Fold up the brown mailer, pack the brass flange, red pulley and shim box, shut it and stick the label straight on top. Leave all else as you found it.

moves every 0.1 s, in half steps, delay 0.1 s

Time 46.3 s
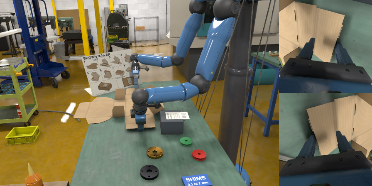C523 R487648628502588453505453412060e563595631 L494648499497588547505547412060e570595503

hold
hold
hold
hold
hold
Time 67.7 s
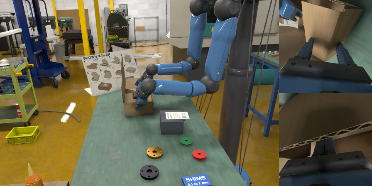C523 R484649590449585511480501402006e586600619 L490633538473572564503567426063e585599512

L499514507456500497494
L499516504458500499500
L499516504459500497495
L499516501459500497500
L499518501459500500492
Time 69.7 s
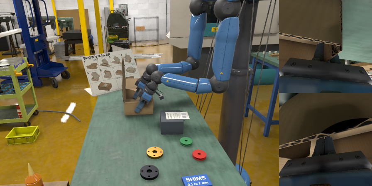C523 R485648590449585511480501402006e586600619 L489645534446584498504500400014e597600514

hold
hold
hold
hold
hold
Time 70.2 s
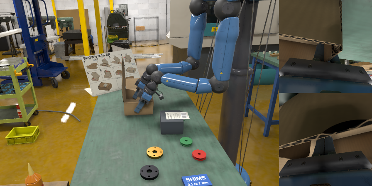C523 R485648590449585511480501402006e586600619 L488645534446584497504499400013e597600514

hold
R500512500499500501516
hold
hold
hold
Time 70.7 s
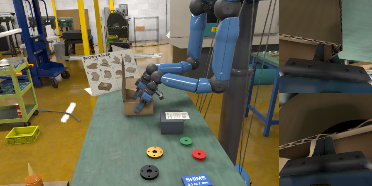C523 R485648590449585511480501402006e586600619 L488645534446584497504499400013e597600514

hold
hold
R500508500
R514486497
R535450492499500504508
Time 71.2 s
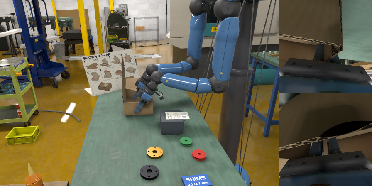C523 R485649590450586511480501402022e587600619 L488645534446584497504499400013e597600514

R545420493497500503500
R550410500497500497508
R540412524491502483500
R523418557480502462509
R506418582469500460500
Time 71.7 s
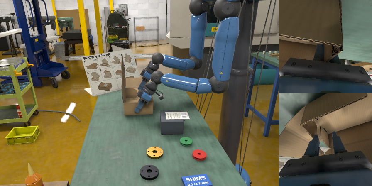C523 R496628593457590507479497402045e589600620 L488645534446584498504500400013e597600514

R493416595461496472500
R489428602457494487508
R485450607453494500500 L501498501
R480478604454494506507
R475522589455488499500
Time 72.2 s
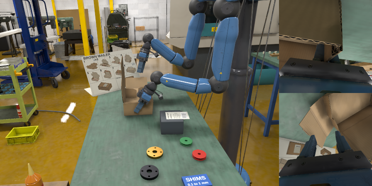C523 R494611616472592472481466408055e578599623 L488645534446584498504500400013e597600514

R471556572454480493500
R470566559452476502500
R471560549452476516500
R482554519462484514500
R496550480475496507500
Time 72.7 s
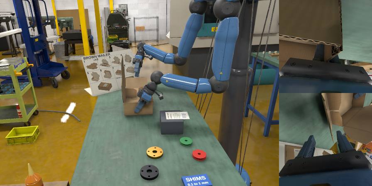C523 R486625636479565427501426433062e566595637 L488645534446584498504500400013e597600514

R504548457482500502500
R505548450484500499514
R504526443482502499500
R503500429477502498522
R503484423480500498500
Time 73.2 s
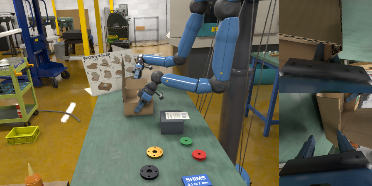C523 R487634624479549415502414450071e569596634 L488645534446584497504499400013e597600514

R504478419487500499500
R506480418492500500500
R505486415493500499491
R504496416496500499500
R503506423499500501488
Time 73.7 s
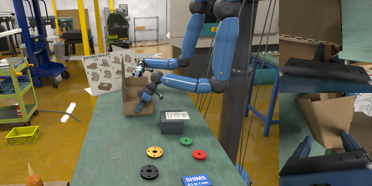C523 R487630602479539410501408460084e575598627 L488645534446584497504499400013e597600514

R504510446513500501500
R503510473531500502487
R502508486540500501500
R501510487542500501495
R501510490542500501500
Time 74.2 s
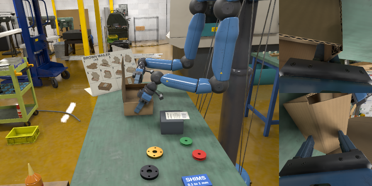C523 R488632592479558422502420440066e579599623 L488645534446584497504499400013e597600514

R501512490542500501496
R501514493542500501500
R501514493542500501494
R501514496542500501500
R501514496542500501495
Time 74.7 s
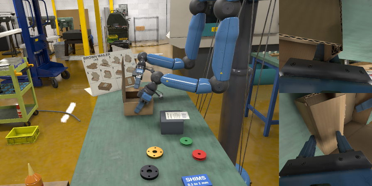C523 R488635590477585452503451413056e580599621 L488645534446584497504499400013e597600514

R501514499542500501500
R501514499541500503491
R500522503543500510500
R500532503542502520500
R499542504530502517500
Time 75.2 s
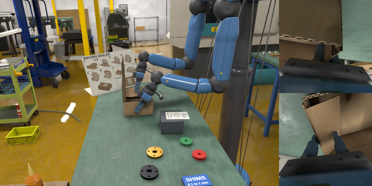C523 R488639591471595490504491401044e581599618 L488645534446584497504499400013e597600514

R499548504512500508489
R497544506500500506500
R496536504498500511490
R495518509498500517490
R496506507499500521490
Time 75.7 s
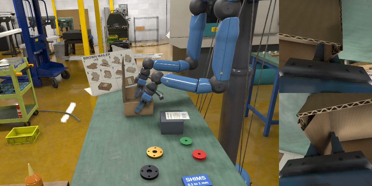C523 R487647593460592499504500400027e587600620 L488645533446584497504499400013e597600514

R496496510501500523490
R495488509501500520490
R496488507501502514490
R497492503502502507491
R500496500502500504492
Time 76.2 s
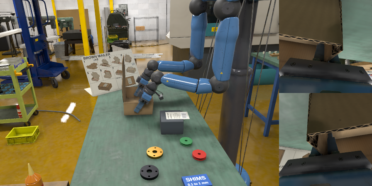C523 R486645595447585497504499400014e593600622 L488645534445583498504500400013e597600514

R499498499502500504493
R499500499500500503493
R500498500500500503493
R500498500
hold
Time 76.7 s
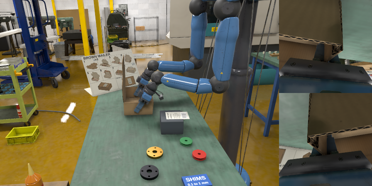C523 R486645595446584498503500400013e593600622 L488645534445583498504500400013e597600514

hold
hold
hold
hold
hold
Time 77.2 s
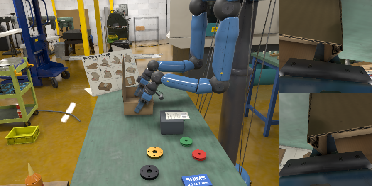C523 R486645595446584498503500400012e593600622 L488645534445583498504500400013e597600514

R500504497 L501508501
R500510497 L501518501
R500512497 L500522503
R499514499 L500522503
L501522501
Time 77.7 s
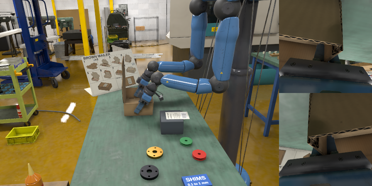C523 R486647595447585498503500400012e592600622 L488646534446584498503500400013e597600514

R500514497500498503510 L501522501500498500510
R500514497500498503506 L501522501500498500506
hold
L500518500
hold
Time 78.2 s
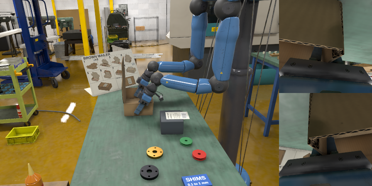C523 R486647595447585498504500400019e593600622 L488647534447585499503501400022e596600514

hold
hold
R500518503 L500520497
R500524503 L500522497
R499524504
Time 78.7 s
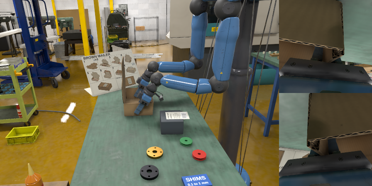C523 R486647595446584497505500400019e593600622 L488647534447585499503501400019e596600514

R499520504 L500520497
R499506504 L500506497
R499492501502502504481 L499492499497498503481
R499490501 L499490499
hold
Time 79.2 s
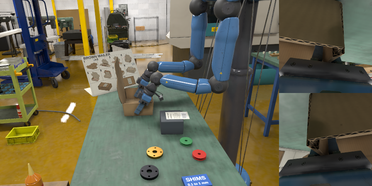C523 R486647595447585498504500400019e593600622 L488647535447585498504501400019e596600514

L501498499499500504500
hold
hold
R497500497 L496500502
R486500498 L487500502
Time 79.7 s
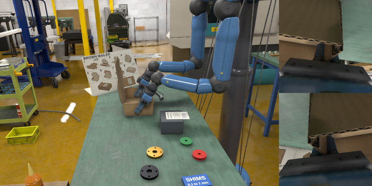C523 R486646595445584498504500400012e593600622 L488646534446584498504500400013e597600514

R476500497 L476500502
R473500497 L469500501
R473500497500500500512 L470500500500500500512
R483500498 L482500502
hold
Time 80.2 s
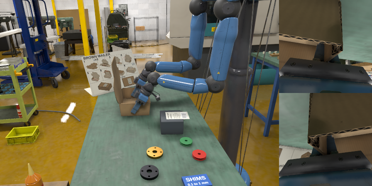C523 R480646595446584498503500400012e588600620 L482646534446584498504500400012e591600515

hold
R500500500
hold
hold
hold
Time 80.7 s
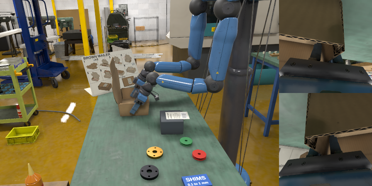C523 R480646595446584498504500400025e588600620 L482646534446584498504500400025e591600515

hold
hold
R501500501
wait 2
R501500501
hold
R501498501500500500497 L500500500500500500497
R502498504 L500498500
R502498504 L500498503
hold
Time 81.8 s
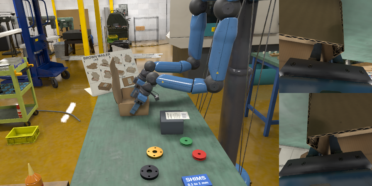C523 R480646595446584498504500400022e588600621 L482646534446584498504500400025e591600515

R501498501500500500497
L501498499500500500497
R500500500500500500497
L500500500500500500497
R500498500500500500497 L500500500
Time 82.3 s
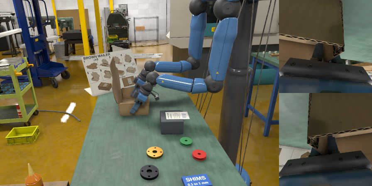C523 R480646595446584498504500400017e588600621 L482646535446584498504500400017e591600515

L500500500499500501497
R500498500500500500497
L500498500500500500497
hold
hold
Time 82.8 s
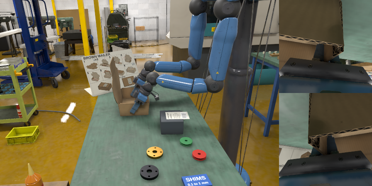C523 R480646596446584498503500400014e588600620 L482646534446584498504500400014e591600515

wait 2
R501502499 L500502500
R501508499 L500508500
R501514499 L500514500
R503524500 L501524501
R503528500501500499500 L501528501
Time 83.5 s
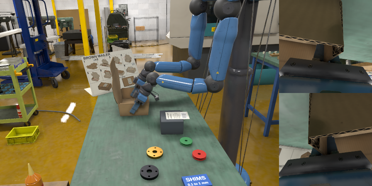C523 R480646595445583498503500400014e588600620 L482646534445584498504500400015e591599515

hold
L501526501
hold
hold
hold
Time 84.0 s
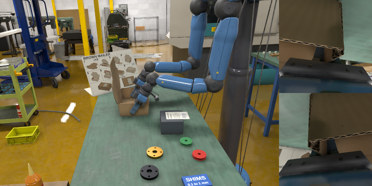C523 R480647596446584498503500400014e587600620 L482647534446584498504500400014e590600516

R500522500
hold
hold
hold
hold
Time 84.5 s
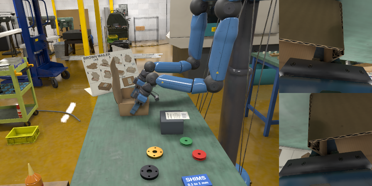C523 R480647596446584499503500400014e587600620 L482647534446584498504500400014e590600516

R500526500 L500526500499500501496
R500528500 L500530500499500501509
R500528500
hold
L499530501500500503509
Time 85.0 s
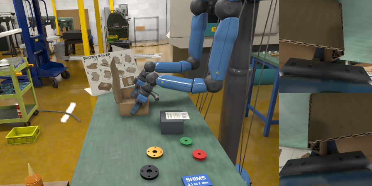C523 R480647596446584499503500400014e587600620 L482647534447585498504500400014e590600516

hold
hold
hold
hold
hold
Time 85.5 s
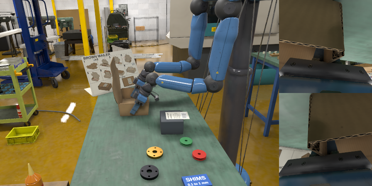C523 R480647596447585499503500400014e587600620 L482648534447585498504500400015e590600516

hold
hold
hold
hold
R499528501 L499528499
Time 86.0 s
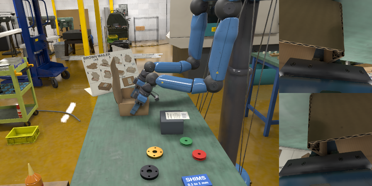C523 R480648596447585499503500400014e587600620 L482648534447585498504500400015e590600516

R499528504 L498528496
hold
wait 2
R499528504500498503504 L498528496499500504510
L498528496499500504504
hold
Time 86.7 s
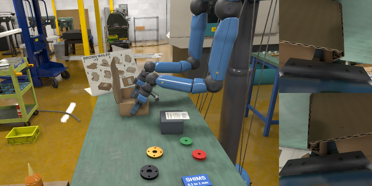C523 R480648596447585498503500400015e587600620 L482648534447585498504500400021e590600516

hold
hold
L498528496
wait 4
R497516506509500505500 L498518496492502503500
R499508507514500505500 L498510493486502503500
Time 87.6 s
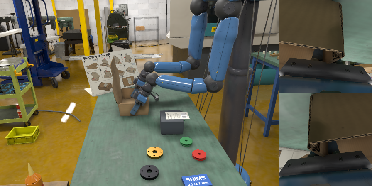C523 R480648596448585500503502400018e586600620 L482648534448585497504498400019e590600516

R497506506513498507500 L498508493486500506500
R497508506510500507500 L498508493489500506500
R497512506 L498514496493500504500
R497518506 L498518496
R497522506 L500524497
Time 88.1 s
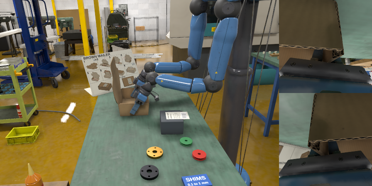C523 R480647596447584505504508400019e586600620 L482647533447584491503491400019e590600516

R499526504 L500526497
L500526497
hold
hold
hold
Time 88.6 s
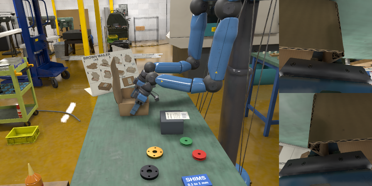C523 R480648596447584505504508400019e586600620 L482648533447585491503491400019e589599516

L498524496
hold
hold
hold
hold
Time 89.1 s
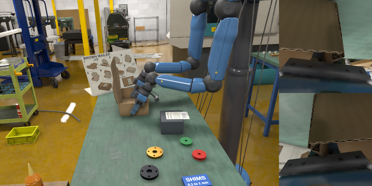C523 R480648596447584505504508400019e586600620 L482648533447585491503491400019e589600516

hold
hold
R497516500494502503496 L499514501507498504496
R498508496489502503500 L497506506514498505500
R497506494490502505500 L497506506
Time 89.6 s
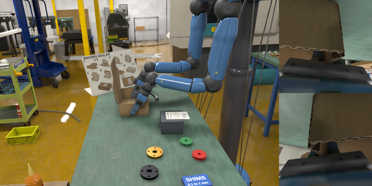C523 R480647596447585501504503400018e587600620 L482648534448585495504497400018e590600516

R497508494 L497506506503500506500
R500510494 L499508507
L499508507
R500510497 L500508503
R499510501 L500508497
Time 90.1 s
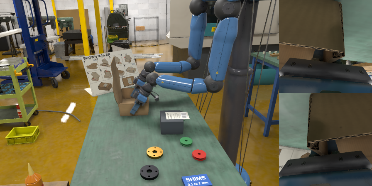C523 R480647595447584499504501400016e587600620 L482647535446584498503499400016e591600515

R499510507 L500508492
R498510511 L498508490
R499510507 L498510496
R500510500 L499510501
R500510494 L499510507
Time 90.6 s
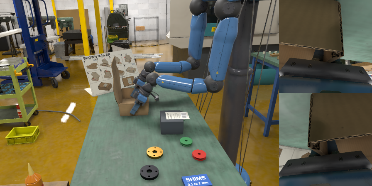C523 R480647596446584500503501400015e587600620 L482647534446584497504499400015e591600515

R500510492 L499510510
R498510496 L499510504
R499510501 L500510497
R497510509 L500510492
R498510511 L500510492
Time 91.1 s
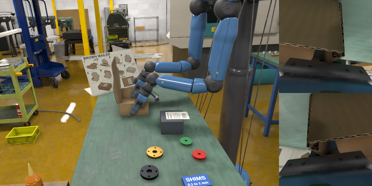C523 R480647595446584499503501400016e587600620 L482647534446584497504499400016e591600515

R499514507 L500514494
R499518504 L499516499
R499518501
hold
L499516499
hold
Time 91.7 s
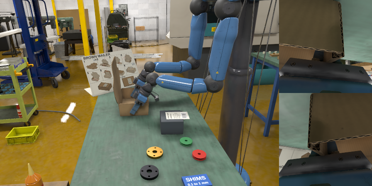C523 R480647596447584499503501400015e587600620 L482648534446584497504499400015e590600516

hold
R499510504507500504503
R499506504511500502500
R497504506511500502500
R497506506510500504500
R499508504507500504500
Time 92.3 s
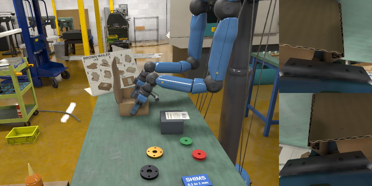C523 R480647596447585504504507400016e587600620 L482648534446584497504499400015e590600516

R499512504
R499516504
R497518503
R499518501
hold
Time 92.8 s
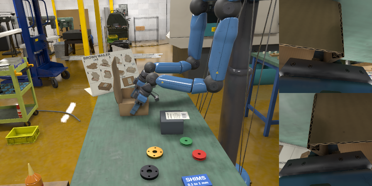C523 R480648596446584505504509401018e587600620 L482648534446584497504499400015e590600516

hold
hold
hold
R499502499492502503507 L500504500501500501510
R498490493482502502500 L499492501
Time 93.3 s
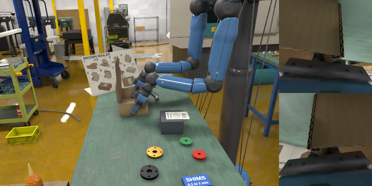C523 R480648596447584506504509401018e586600620 L482648534446584497504499400015e590600516

R497476494486500503500 L499478501502500504500
R500464500 L500464503
R503444500 L503442500
R503424500 L501424499
R500416500 L499418499
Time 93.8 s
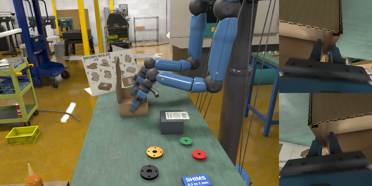C523 R480637595446584498504500400025e587600620 L482637535445584498504500400025e590600516

R497424500 L497426500
R497454500 L497454500
hold
R500500500
L501500501
